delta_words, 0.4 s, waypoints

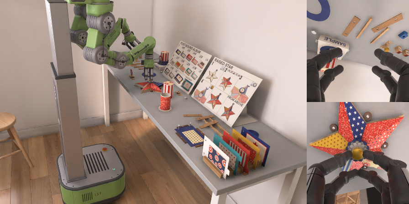R -8 694 1770, 0 100 0, 15 0 -99, 16, tips 19 -16 146, 18 16 146, -18 6 142, -18 -6 142. L -121 579 2143, 38 82 42, -77 4 63, 56, tips 18 36 147, 18 -36 147, -18 -35 147, -18 36 147. Base. Camera 763, 2 44 90, 100 -4 0

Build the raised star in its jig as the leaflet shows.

R right 5 down 1 away 15 cw 52 close 15t500514495i500480492m500492496r500508496 L near 1 tipleft 1 open 1i500500500m500501500r500500500 B500500500
